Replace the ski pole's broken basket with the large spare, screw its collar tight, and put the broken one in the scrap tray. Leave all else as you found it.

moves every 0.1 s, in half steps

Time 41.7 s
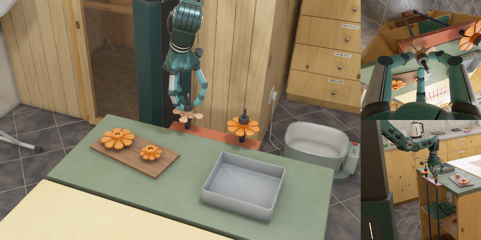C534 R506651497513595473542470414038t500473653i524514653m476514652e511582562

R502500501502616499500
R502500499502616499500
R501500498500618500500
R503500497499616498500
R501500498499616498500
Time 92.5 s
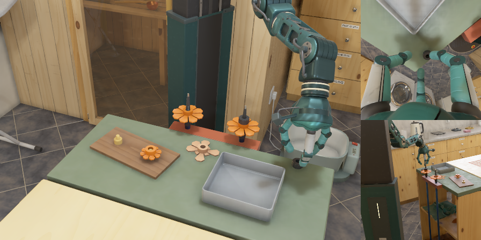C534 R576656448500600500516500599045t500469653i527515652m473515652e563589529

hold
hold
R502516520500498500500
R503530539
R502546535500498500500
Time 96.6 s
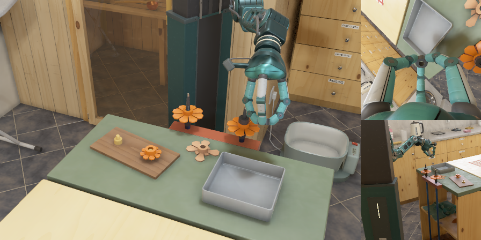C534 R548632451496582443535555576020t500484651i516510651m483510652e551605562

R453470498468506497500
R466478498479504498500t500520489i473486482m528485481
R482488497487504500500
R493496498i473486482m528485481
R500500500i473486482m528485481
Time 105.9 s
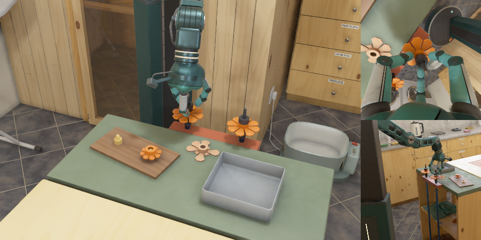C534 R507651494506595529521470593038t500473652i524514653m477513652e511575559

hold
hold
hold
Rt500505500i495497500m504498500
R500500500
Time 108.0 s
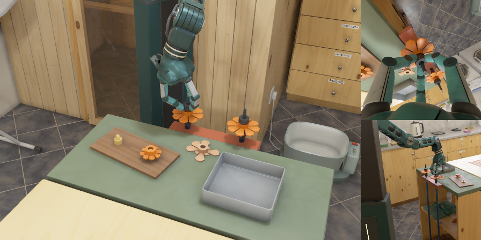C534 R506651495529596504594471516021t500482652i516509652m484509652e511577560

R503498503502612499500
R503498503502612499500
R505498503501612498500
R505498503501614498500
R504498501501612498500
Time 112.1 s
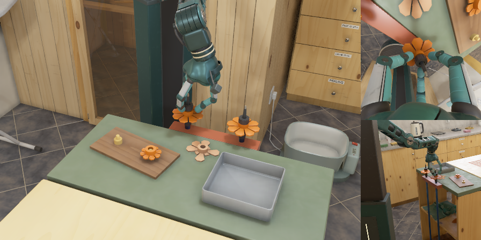C534 R507651495471596505406471517038t500473652i524514652m476514652e511576560

R499498502500384500500
R497500503500384500500
R497500503500384500500
R497500503502384499500
R497500503502384499500
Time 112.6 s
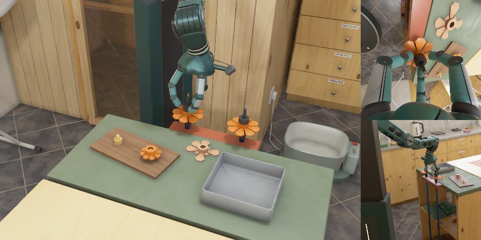C534 R507651496481595477438470428038t500473652i524514652m476514652e511577560

R496498501500384500500
R496500501500384500500
R498500499501384502500
R497500497501384502500
R499500498501384502500
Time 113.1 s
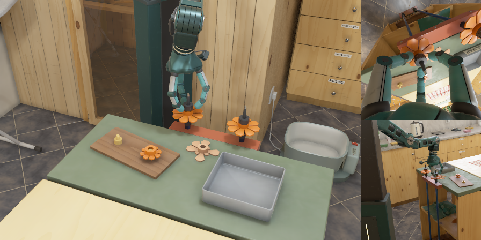C534 R506651495510596472531471410038t500473652i524514652m476514652e511576559

R499500498500384500500
R499500498500384500500
R499498496500384500500
R499500496500384500500
R501500496498384501500
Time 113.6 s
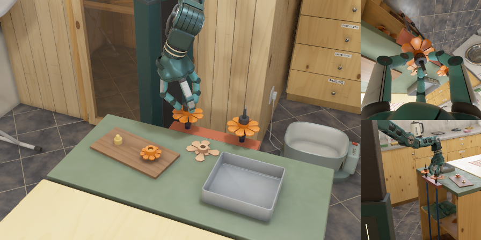C534 R507651495530595497595470490038t500473652i524514652m476514652e511575559

R501500496498384501500
R503500497498384501500
R503500497498384501500
R503500497498384501500
R503500497500384500500
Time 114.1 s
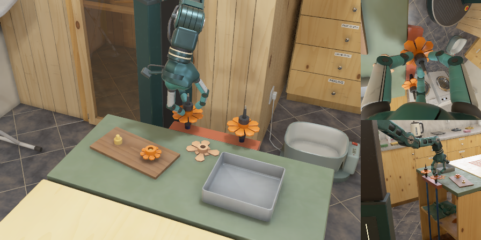C534 R507651495518595524557470577038t500473652i524514652m476514652e511575559

R501500498500408500500
R499500498498452501500
hold
hold
hold
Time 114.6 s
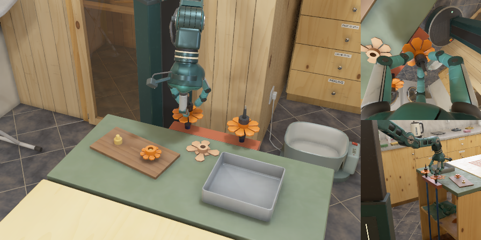C534 R507651495506596528521471593038t500473652i524514652m476514652e511575559

hold
Rt500503500i498499500m502499500
Rt500505500i496498500m504498500
Rt500505500i496498500m504498500
Rt500505500i496498500m504498500
Rt500505500i496497500m504498500
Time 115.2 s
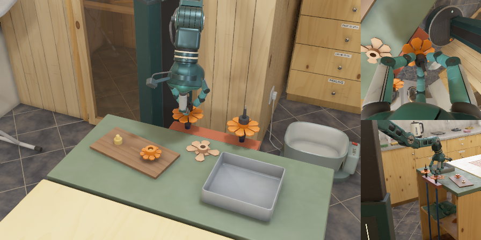C534 R507651495507596528521471593027t500479653i519511652m481511652e511575559

Rt500505500i496498500m504498500
Rt500500499i495497500m504497500
Rt500505498i494496497m506496497
Rt500514493i483490490m517490490
Rt500523488i474485482m526485482
R500500500500508500500
R499498502500544500500t500516492i480488488m519489488
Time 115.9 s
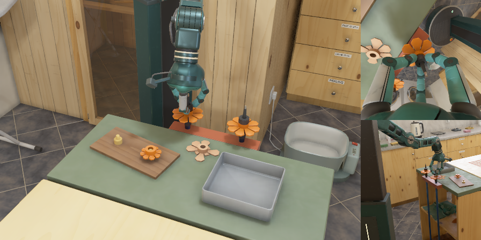C534 R507651495507596528523471593021t500482651i517510652m484509652e511575559

R497498503500584500500t500515493
R497498503502606499500
R497498505502612499500t500517492i479488487m521488487
R499498504500612500500t500519491i476486485m523486485
R499498504500612500500t500521489i474485482m526485482
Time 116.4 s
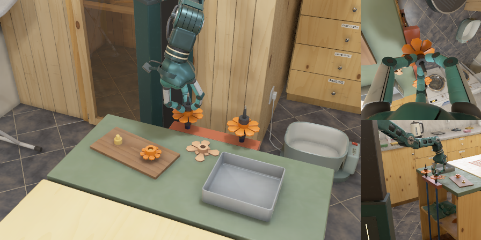C534 R506651495527596513586470542021t500482652i516509652m484509652e511576560

R502498506500612500500t500522488i473484481m527484481
R501498504502612499500
R503498503502612499500
R505498503502612499500
R505498503500612500500
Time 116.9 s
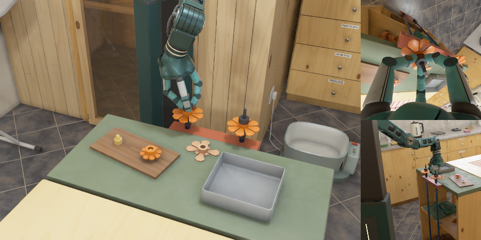C534 R506652496526596487587471459021t500482652i516509652m484509652e511576560

R504498501499612498500
R506498500499612498500
R506498498499612498500
R506498498499610498500
R505498496499610498500
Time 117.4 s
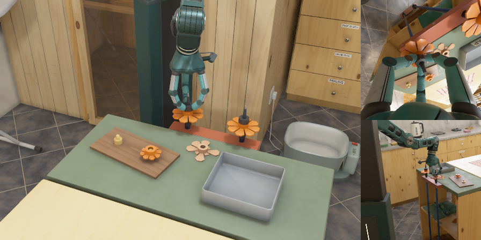C534 R507652496500596471504471404021t500482652i516509652m484509652e511576560

R505498496499612498500
R505498494498612499500
R503498495498612499500
R503498495498612499500
R500498494498612501500
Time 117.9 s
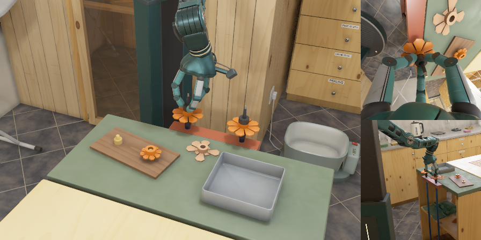C534 R507652496478596482428471437021t500482652i516509652m484509652e511576559

R500498494498612501500
R500498494498612501500
R498498494498612501500
R496498495498610501500
R497498497498612501500
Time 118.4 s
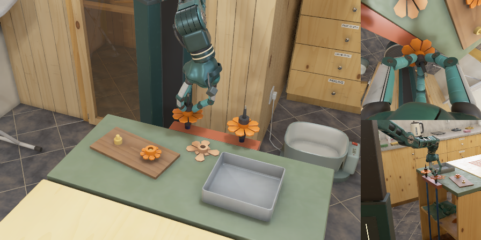C534 R507652495473596512411471535021t500482652i516509652m484509652e511575558

R497498497498612501500
R495498497500610500500
R496498499500612500500
R496498499501604502500t500519491i476485484m524485484
R498498501499568502500t500516493i480488487m521487487
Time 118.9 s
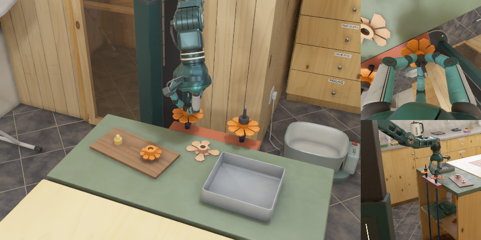C534 R507652495492596528472471591021t500482651i516509652m484509652e511575559

R500498500t500515493i481488488m519488488
Rt500516493i479487487m521487487
Rt500515493i481488488m520488488
Ri481488488m519488488
Ri481488488m519488488
Rt500508497i490494495m510494495
Rt500500501i499500500m501500500
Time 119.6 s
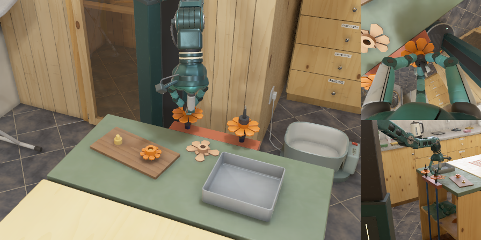C534 R507652495497596528491471595022t500481652i517510652m483510652e511575559

R500498500502498499500t500499500i501500500m499500500
R501500502502496499500t500499500i501501500m499501500
R501500502500488500500t500498499i501501499m499501499
R501500502500474500500t500498499i502501499m498501499
R502500501500448500500t500493500i505503500m495503500
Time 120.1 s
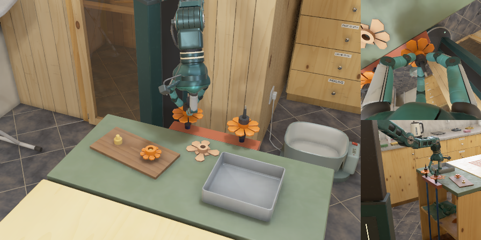C534 R507652495493596528478471593029t500478652i520511652m480511652e511575559

R503500503500416500500t500494500
R505500503500394500500
R503500503500384500500t500499500
R503500503500382500500
R501500504500384500500
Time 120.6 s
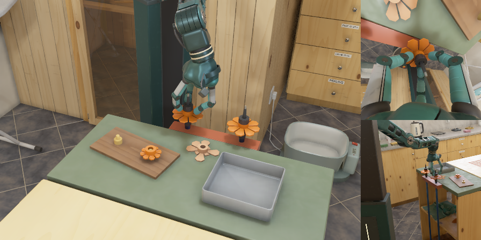C534 R507652495473596510411471536038t500473652i524514653m476514652e511576560

R501500504502384499500
R499500504502384499500
R499500504500384500500
R497500505500384500500
R497498503500384500500
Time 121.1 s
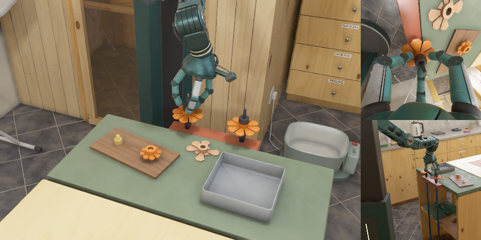C534 R507652496477596482424470442038t500473652i524514653m476514652e511577560

R496498501500384500500
R497500503502384501500
R496500501502384501500
R498500499500384500500
R498500499500384500500
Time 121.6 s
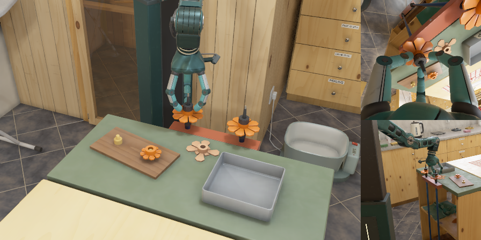C534 R507652495504596471511470405038t500473652i524514653m476514652e511576560

R498500501501384502500
R498498499501384502500
R498500499500382500500
R499500496500382500500
R499500496500384500500
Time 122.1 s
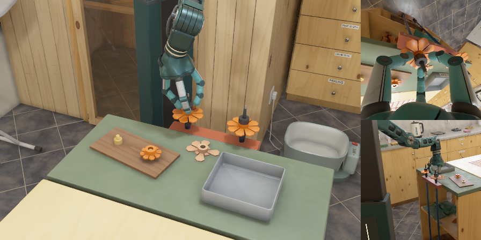C534 R506652495527595488587470462038t500473652i524514653m476514652e511575559

R501500496500384500500
R501500496498384501500
R501500496498384501500
R503500497499384502500
R503500497498384501500
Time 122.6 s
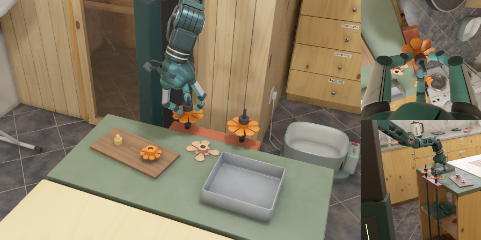C534 R507652495524596517578471556038t500473652i524514653m476514652e511575558

R503500497500384500500
R501500498500386500500
R503500497498410501500
R500500500498452501500
hold
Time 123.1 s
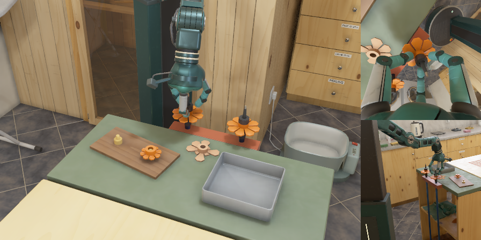C534 R507652495506596529521471593038t500473652i524514653m476514652e511575559

hold
hold
R500500500
Rt500502500i497499500m502499500
Rt500504500i496497500m504497500
Rt500504500
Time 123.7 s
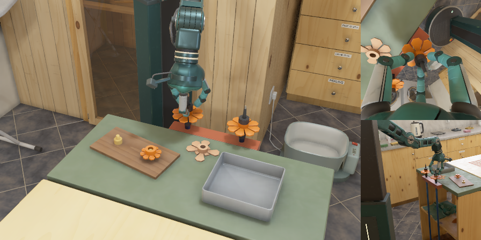C534 R507652495506596528521471593035t500474652i522513653m478513653e511575559

Rt500504500i495497500m504497500
Rt500504500i495497500m504497500
Rt500504500m504497500
Rt500504500i499500500m502499500
Rt500504498i493496496m507496496
Rt500513493i481489489m518490489
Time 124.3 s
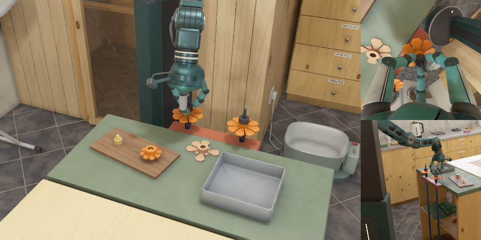C534 R507652495506596529521471593024t500480652i517510653m483510652e511575559

Rt500519489i473485482m526485483
R500500500500508500500t500515493i479488487m520488488
R499498502500546500500
R497498503500588500500t500513494i479488488
R497500503500612500500
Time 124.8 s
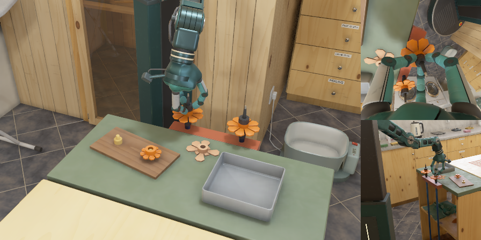C534 R507652495517596523557471577022t500481651i517510652m483510652e511575559

R497500505500616500500t500516492i476487485m523487486
R499498504500616500500t500518491i474485483m525486484
R499498504502618499500t500521489i471484480m528484481
R501500504502616499500m528485481
R502498506500616500500
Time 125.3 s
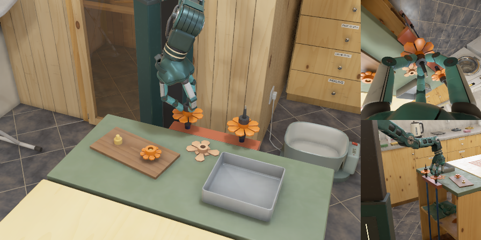C534 R506652495529596497595471491021t500482651i517510652m484509652e511575559

R504498505500616500500t500520489
R505498503500616500500
R505498503501616498500
R505498503499616498500
R506498500499616498500
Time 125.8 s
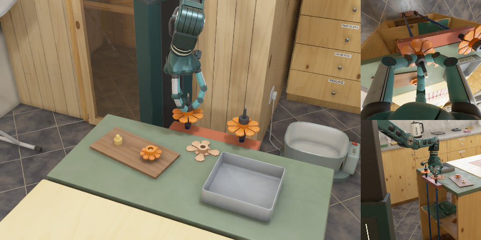C534 R507652496512596473541471413021t500482651i516509652m484509652e511576560

R506498498499616498500
R506498498499616498500
R505498496499616498500
R505498496499616498500
R505498494498616501500
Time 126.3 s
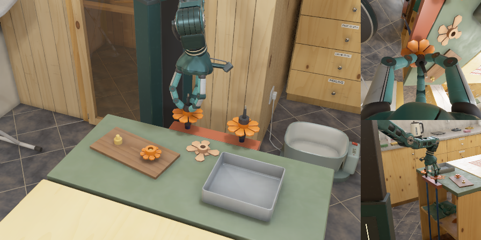C534 R507652496483596476446471421021t500481651i516509652m484509652e511576559

R503498495498618501500
R503498495498618499500
R500498494498616499500
R500500494500616500500
R498498494500616500500
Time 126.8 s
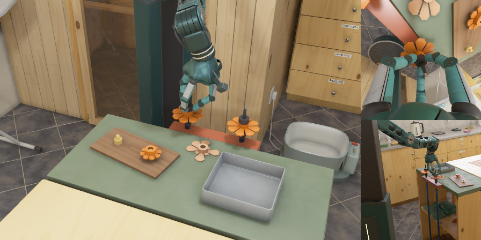C534 R507652495471596503405471506021t500482651i516509652m484509652e511575559

R498498494498616501500
R496498495498616501500
R497498497498608501500
R499498496498570501500
hold
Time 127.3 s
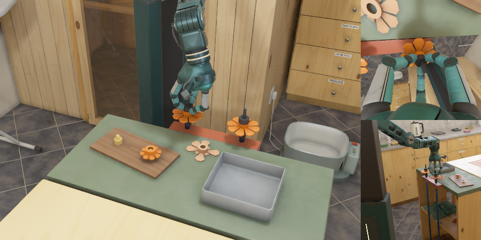C534 R507652495482596523440471575021t500482651i516509652m484509652e511575559

R500498500501504502500t500517491i474486483m526487483
Rt500519490i473485482m527486482
Rt500518491i474486484m526487484
Rt500511495i483491491m517491491
Rt500504498i494497497m506497497
R500498500500498500500t500499500i500500499m500500499
R500500500499496498500t500499500i501500500m499500500
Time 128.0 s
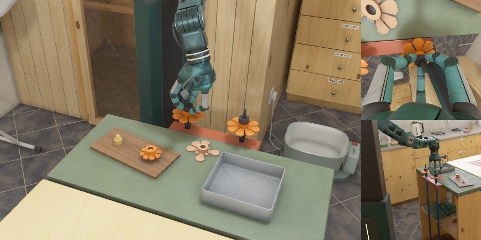C534 R507652495482596523440471575024t500480651i517510652m482510652e511575559

R500500500498492499500t500499500i501501500m499501500
R499500502494480495500t500498500i501501500m499501500
R499500504493468492500t500495500i505503500m496502500
R499498504490454486500m496502500
R499498504489444485500t500496501
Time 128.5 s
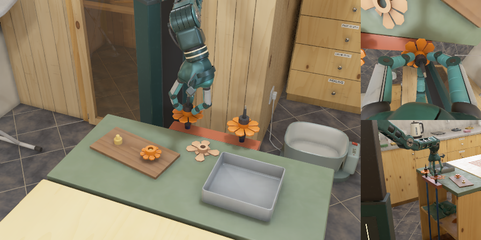C534 R507652495483598513424479561033t500475652i521512652m478513652e509579562

R499500504490438482500i502501500
R499502502492438480500
R496500501494440479500t500499500
R496500501496444480500
R498498501498462486500
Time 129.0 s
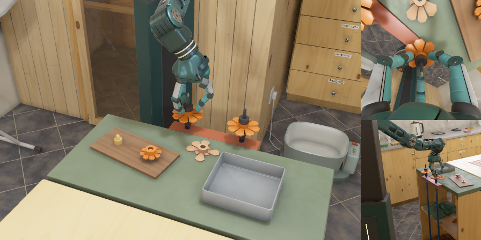C534 R507652495497600500401497514038t500473652i523513652m477514653e503575560

R500498500500484494500
hold
hold
hold
hold
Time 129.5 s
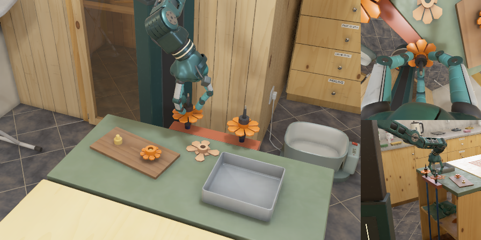C534 R507652495500600500400500507038t500473652i523513652m477514653e502571557

Rt500504500i496498500m504498500
Rm505497500
Rt500504500i496498500
Rt500504500i496497500m505497500
Rt500504500i496498500m505497500
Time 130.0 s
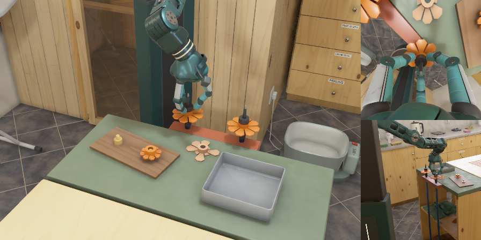C534 R507652495500600500400500507026t500478652i518511653m482511653e502571557

Rt500504500i496497500m501500500
Rt500504500i499500500
Rt500511495i485491492m517490491
Rt500524486i469482477m533481476
Rt500528482i464480471m538478470
R500500500500510500500
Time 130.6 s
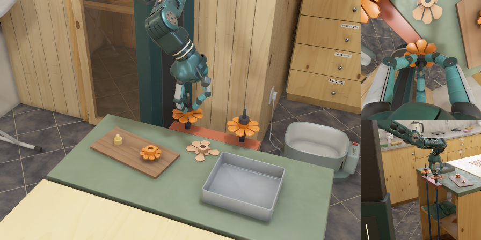C534 R507652495500600500400500507020t500482651i516509652m484509652e502571557

R500498500500536500500m536479471
R500498500500560500500t500526484i466481473
R500498500498576501500
R500498500498586501500
R500498500498596501500
